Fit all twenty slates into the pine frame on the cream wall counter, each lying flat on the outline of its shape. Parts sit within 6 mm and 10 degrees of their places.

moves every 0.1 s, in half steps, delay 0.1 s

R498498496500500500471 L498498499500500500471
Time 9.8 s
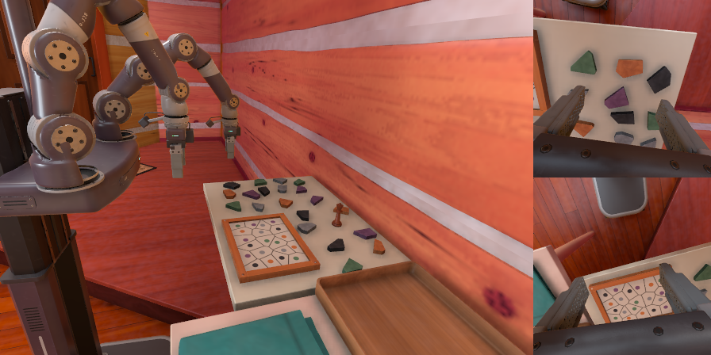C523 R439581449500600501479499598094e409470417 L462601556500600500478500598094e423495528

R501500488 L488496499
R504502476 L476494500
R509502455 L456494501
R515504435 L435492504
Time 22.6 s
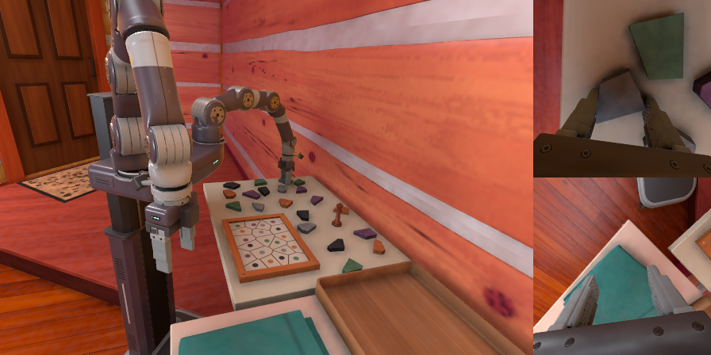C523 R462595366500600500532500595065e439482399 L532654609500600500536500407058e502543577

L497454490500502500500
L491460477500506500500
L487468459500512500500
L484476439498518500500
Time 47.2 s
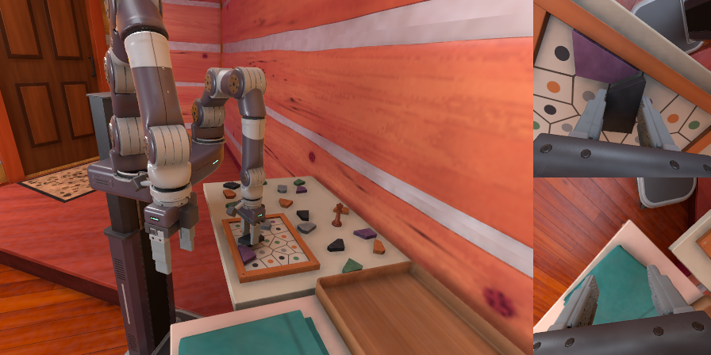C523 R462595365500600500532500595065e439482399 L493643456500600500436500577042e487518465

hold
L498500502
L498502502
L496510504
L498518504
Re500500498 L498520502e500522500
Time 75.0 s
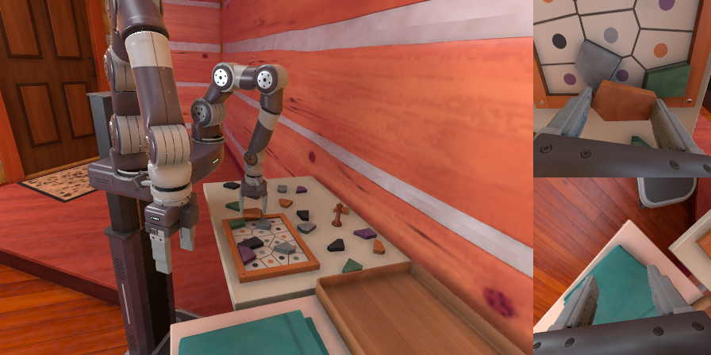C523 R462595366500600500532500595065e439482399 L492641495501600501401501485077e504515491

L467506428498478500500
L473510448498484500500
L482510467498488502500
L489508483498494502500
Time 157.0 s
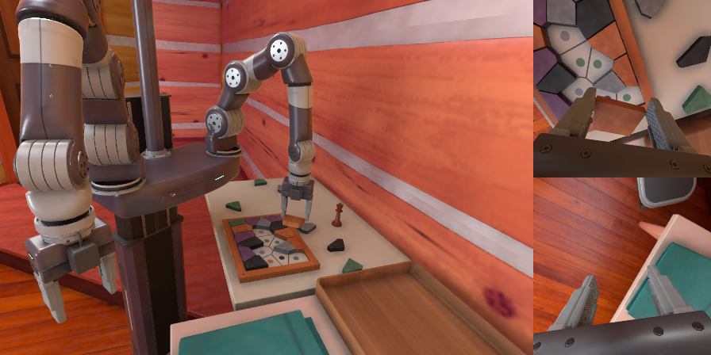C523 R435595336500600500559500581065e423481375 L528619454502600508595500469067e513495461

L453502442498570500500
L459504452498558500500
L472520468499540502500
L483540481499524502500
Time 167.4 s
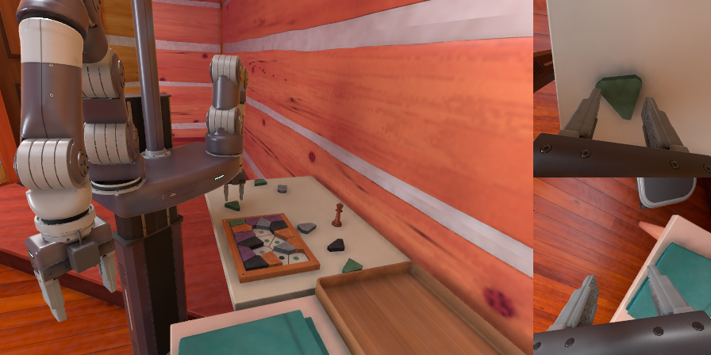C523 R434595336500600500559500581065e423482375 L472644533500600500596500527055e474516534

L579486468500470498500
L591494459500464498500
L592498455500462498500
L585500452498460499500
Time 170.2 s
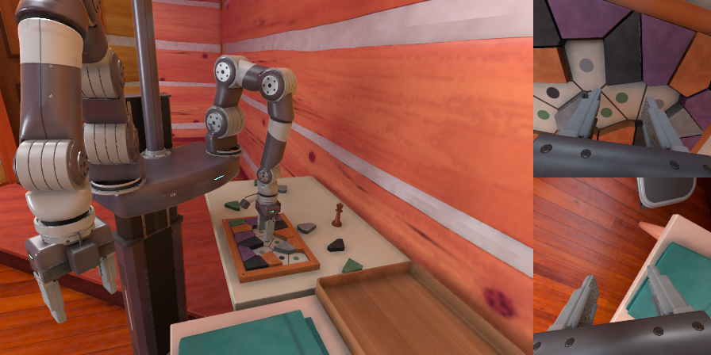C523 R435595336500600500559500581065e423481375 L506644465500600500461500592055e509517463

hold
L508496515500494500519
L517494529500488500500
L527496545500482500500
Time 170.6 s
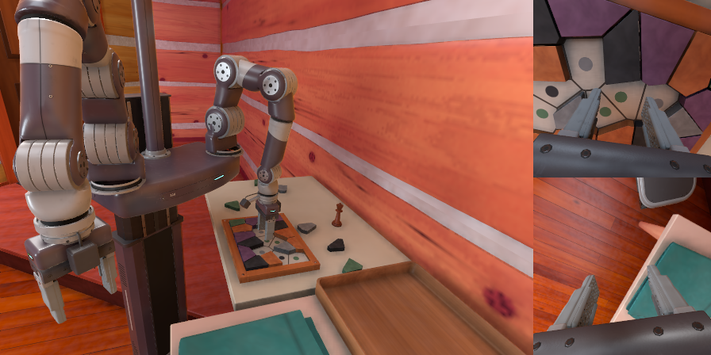C523 R434595336500600500559500581065e423481375 L507643467500600500458500591055e510517467

L533498558500478500500
L533500568500472498500
L530500573501468498500
L524498572502468500500
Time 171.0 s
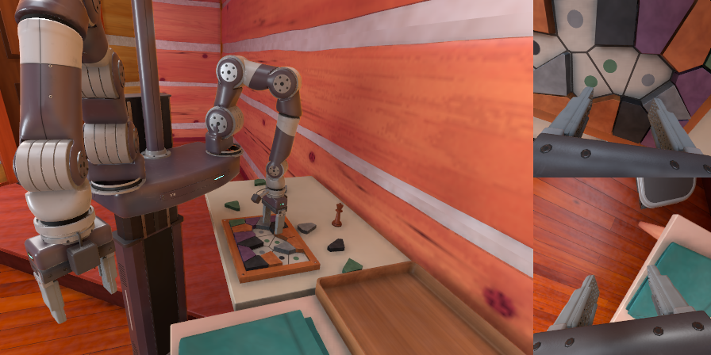C523 R435595336500600500559500581065e423481375 L514643480500600499441501581074e516516483

L517498570502468500500
L508500568502466500500
L502500565502466500500
L492498562502468500500
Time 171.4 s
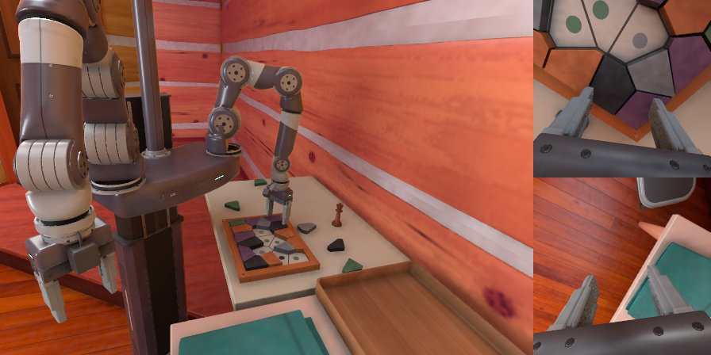C523 R435595336500600500559500581065e423481375 L518643494500600499425500566074e516516494

L486498559502468500500
L477500557500468500500
L469500557500468500500
L459498553502466500500
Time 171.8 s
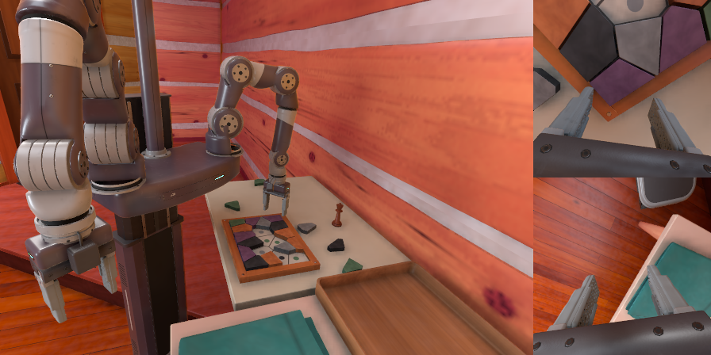C523 R435595336500600500559500581065e423481375 L515643507500600499411501546074e513517507

L453498551502466500500
L446498548502468501500
L437500546502468501500
L428500544500468502500
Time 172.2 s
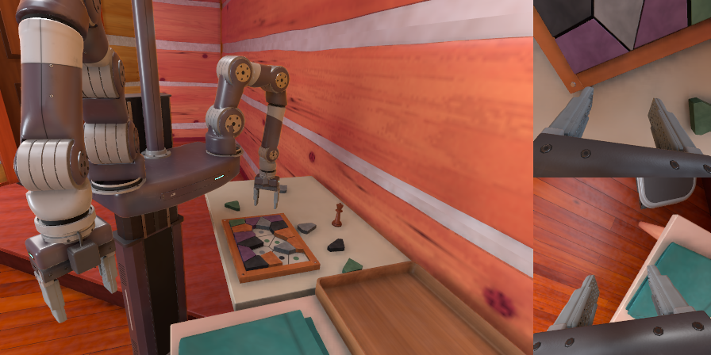C523 R435595336500600500559500581065e423481375 L503643520501600500402501519074e502517523

L422498542500468502500
L413498540502466501500
L406502535502468501500
L411508530500472502500
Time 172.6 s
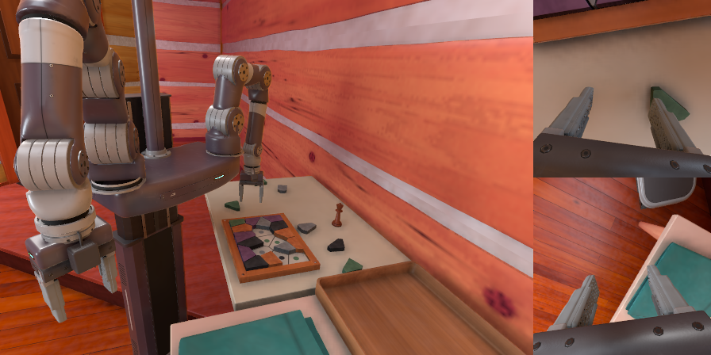C523 R435595336500600500559500581065e423481375 L485643529501600499400501494074e482517534

L423514523500476502500
L444516516502482501500
L465514509501490504500
L484508504501496504500
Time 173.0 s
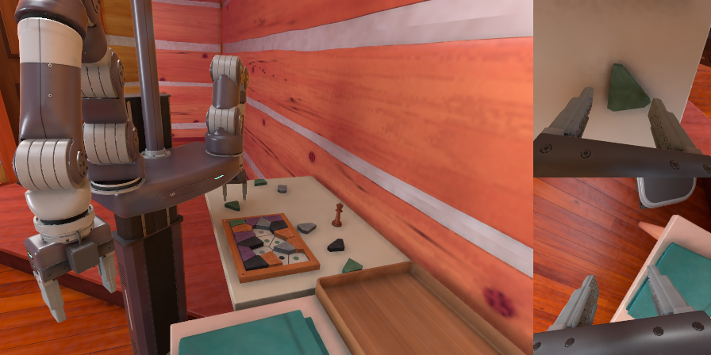C523 R434595336500600500559500581065e423481375 L469646534501600500402501478074e469520539

L496502501500498502500
hold
hold
hold
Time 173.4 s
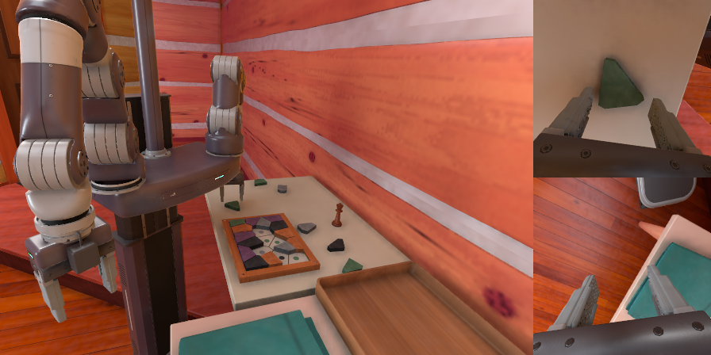C523 R434595336500600500559500581065e423481375 L468647534500600500403500477074e468520539

hold
L501500498
hold
hold
hold
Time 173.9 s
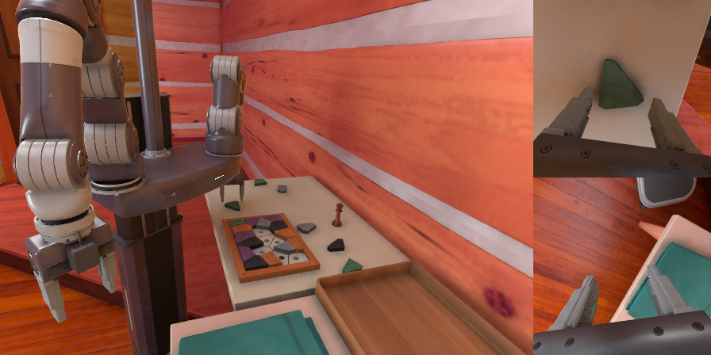C523 R434595336500600500559500581065e423481375 L468647534500600500403500477074e469521539

L500510500
L500520500500502500500
L500524500
L500522500
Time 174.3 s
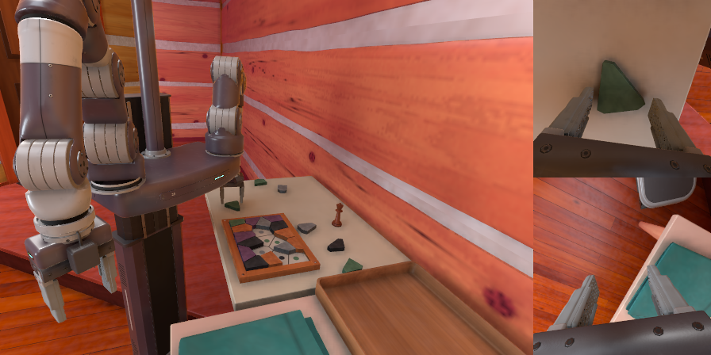C523 R434595336500600500559500581065e423481375 L468650534500600500402500478074e469523540

L500514500
L500504500500500500481
hold
hold
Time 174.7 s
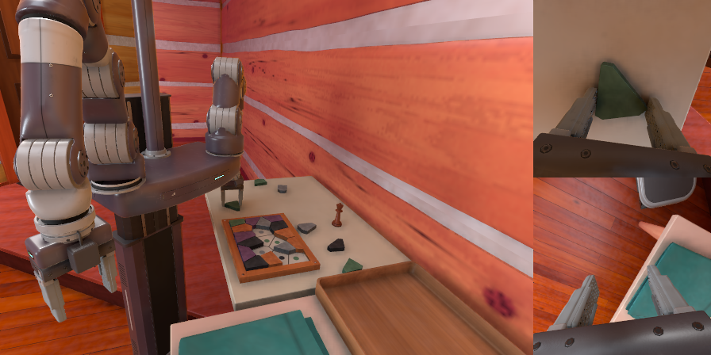C523 R434595336500600500559500581065e423481375 L468653534500600500402500478063e468527541

hold
L500496500
L500478500
L502458500
L508456498500506500500
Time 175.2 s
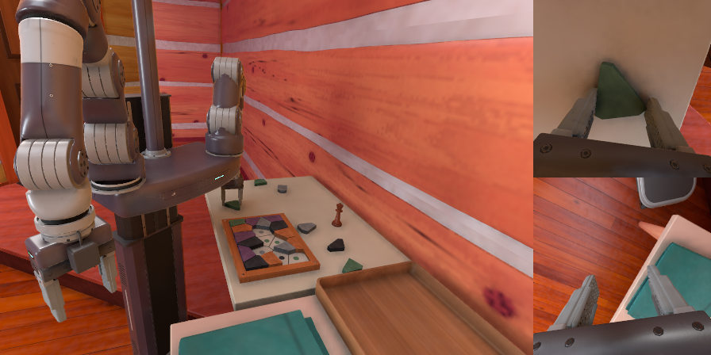C523 R434595337500600500559500581065e423481375 L468651534500600500402500478063e468524540

L517462496500516500500
L534470489500532500500
L552480485500548500500
L567490479500564498500
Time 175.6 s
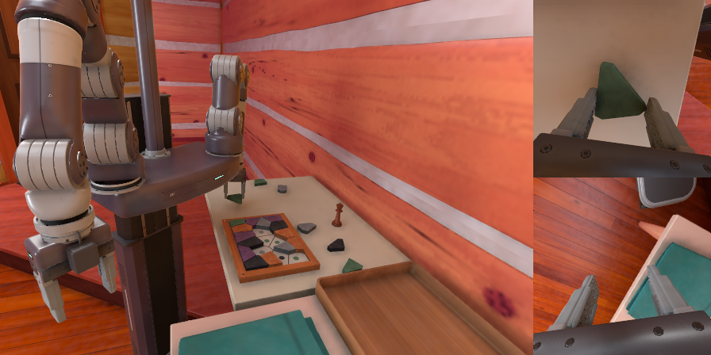C523 R434595336500600500559500581065e423481375 L472642533500600500400500491063e473516536

L576496475500576498500e573498470
L575500471500582498500e571500464
L571500470500584498500e567500463
L567498469500584498500e561500462
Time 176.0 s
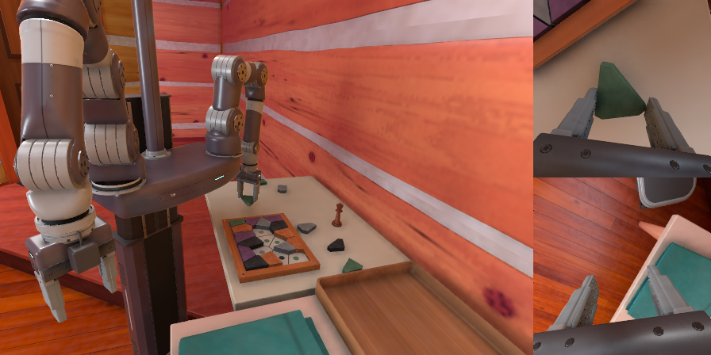C523 R435595336500600500559500581065e423482375 L488641527499600500411499545063e490515529

L560498469498582499500e552500460
L555500466498582499500e546502460
Re500500498 L552500467500584498500e537502458
L547500466500584498500
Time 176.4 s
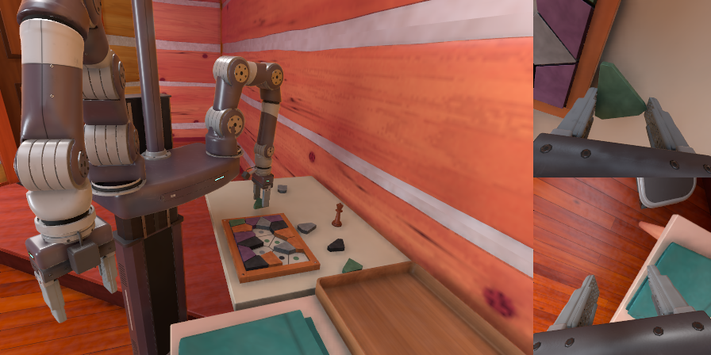C523 R435595336500600500559500581065e423482376 L502641520499600500455500589063e502514520

L540498463500582498500
L536498460500582498500
L531500459498582500500e530502462
L527500458498582500500e533502465
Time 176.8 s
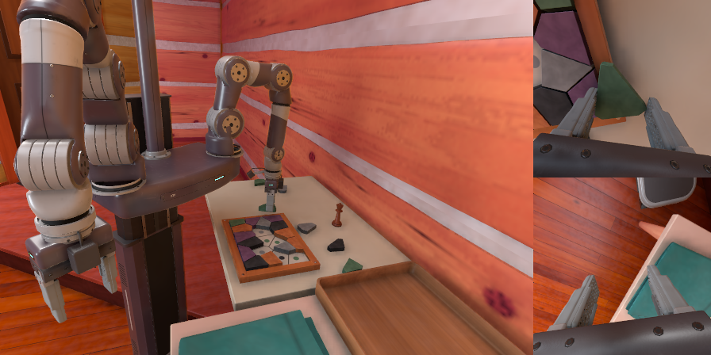C523 R435595336500600500559500581065e423482375 L512641512500600500517500599063e509514510

L523500459500584498500e526500463
L518500456500584498500e517502459
L511500454500582500500e512502458
L507498453500582500500e510500456
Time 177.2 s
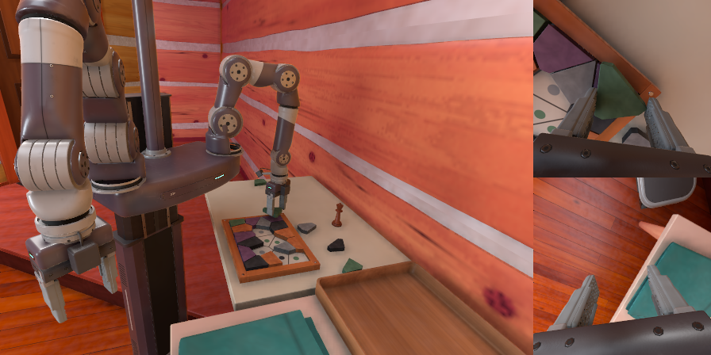C523 R435595336500600500559500581065e423481375 L517641502500600500572500569063e514514501

L503500452498582500500
L496500451498582500500
L492498450500584498500
L488498449500584498500
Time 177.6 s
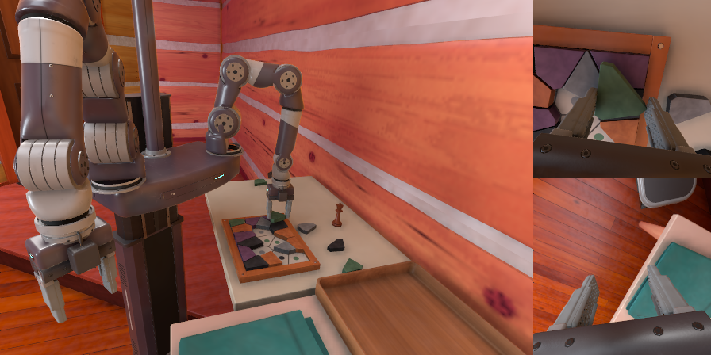C523 R435595336500600500559500581065e423481375 L518641491500600500599500514063e516514491

L483500447498582500500
L478500446498582500500
L474500445498582500500
L473498447498578500500
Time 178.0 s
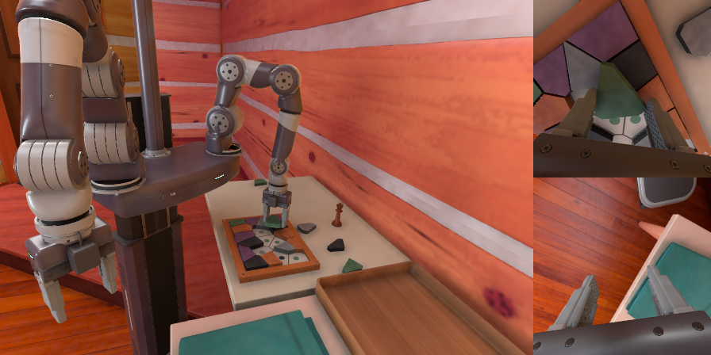C523 R435595336500600500559500581065e423481375 L514641477500600501584500445063e513514475

L472500451498570500500
L472506460498556500500
L476510471498542500500
L486510483500528500500
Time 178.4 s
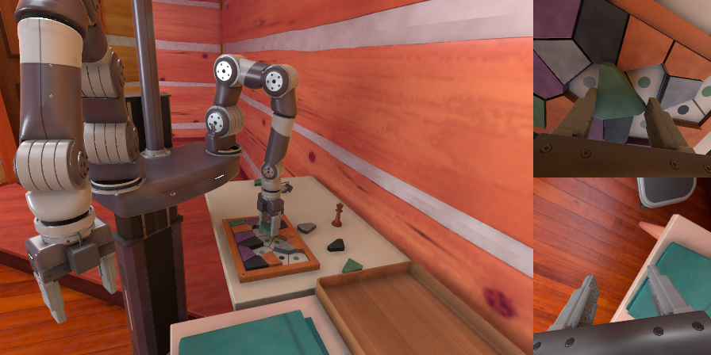C523 R434595336500600500559500581065e423481375 L509642468500600500552500415063e510515467

L494508491500514500500
L498504499498506500500
L499502502
L499500502
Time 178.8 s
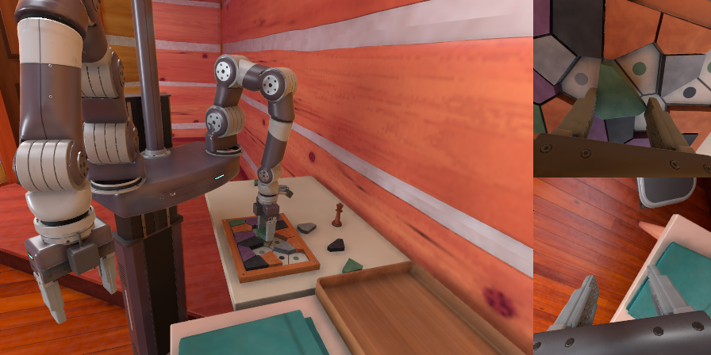C523 R435595336500600500559500581065e423481375 L507644465500600500540500408063e509517464

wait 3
L499498502
hold
hold
L499502502
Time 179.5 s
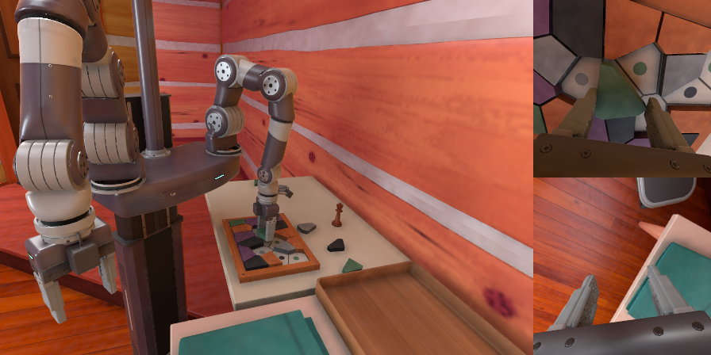C523 R435595336500600500559500581065e423481375 L507644465500600500540500408063e509517464

L497506503
L497514503
L499522502
L500520502
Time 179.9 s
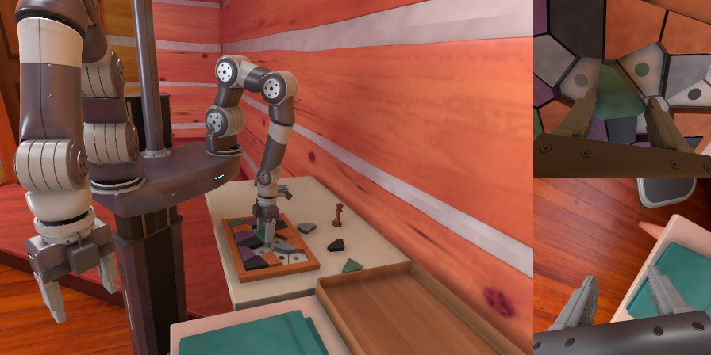C523 R434595336500600500559500581065e423481375 L506647465500600500540500408063e510521463

L500514502
L499506502
hold
hold
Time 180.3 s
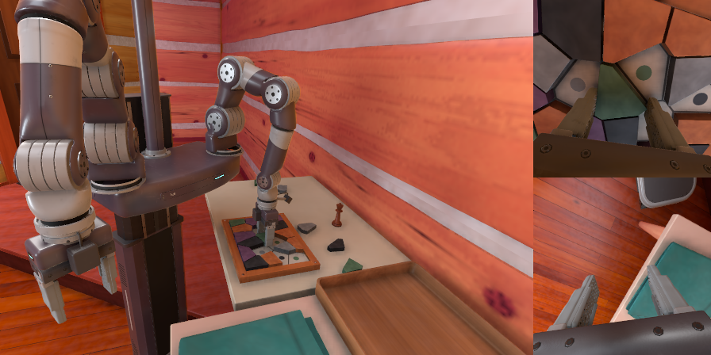C523 R434595336500600500559500581065e423481375 L506649465500600500540500408063e511523463

hold
L500502502500500500510
L500502500500500500505
hold
L499498502
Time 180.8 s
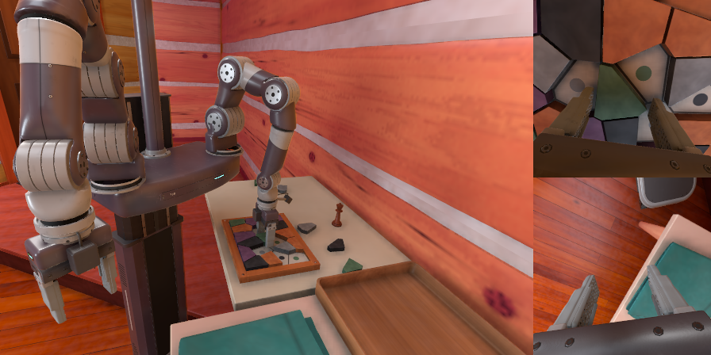C523 R434595336500600500559500581065e423481375 L506649465500600500540500408068e511523462

L499488502
L499470502
L501466504
L504476507500498500500
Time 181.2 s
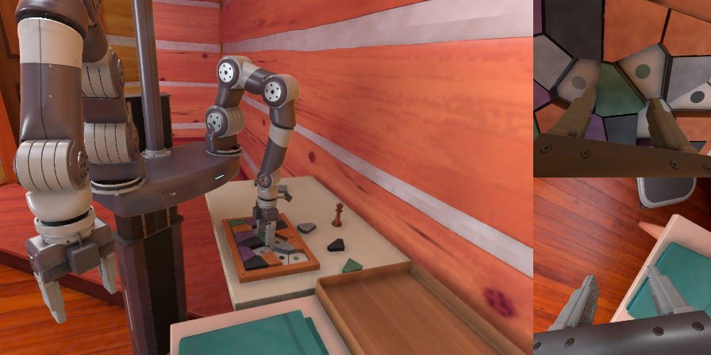C523 R435595336500600500559500581065e423481375 L506646465500600500540500408068e510520463

L508486517500494500510
L515494527500490500500
L520498538500486500500
L524500548500482500500
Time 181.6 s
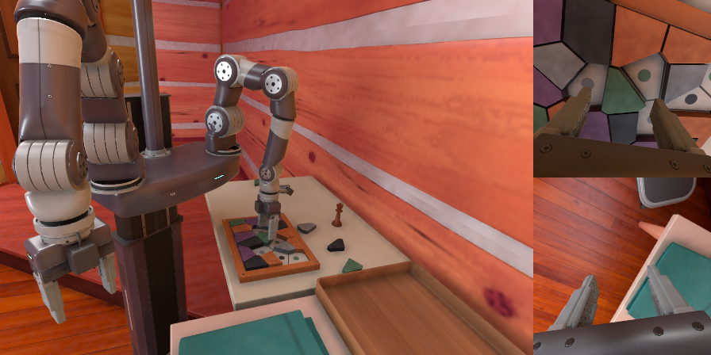C523 R434595336500600500559500581065e423481375 L509643470500600500545500411078e512516470

L524500556500480500500
L523500558502480500500
L519498559502480500500
L517498562502480500500
